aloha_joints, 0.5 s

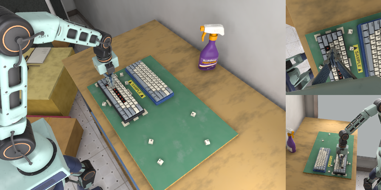R joints 3 21 26 114 -3 44 -66, 440 179 1031, 1 14 -99, 100 -1 1, 0. Torso joints 419. Base. Camera 243 -511 1754, 30 56 -77, 83 -55 -8
[0.055, 0.372, 0.455, 1.982, -0.048, 0.765, -1.159, 0.00, 0.419, 0.000, 0.000, 0.000]

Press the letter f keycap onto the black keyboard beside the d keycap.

[0.043, 0.366, 0.449, 1.969, -0.060, 0.792, -1.143, 0.17, 0.419, 0.000, 0.000, 0.000]
